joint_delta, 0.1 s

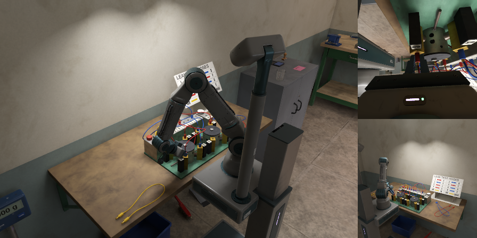R joints -35 32 14 129 -40 67 170, 324 121 122, 2 -73 -68, 100 3 0, 12. Torso joints 583. Base. Camera -557 999 1094, 62 -59 -52, -68 -73 1

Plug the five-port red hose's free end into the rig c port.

R487506478504502470495488 B500500500
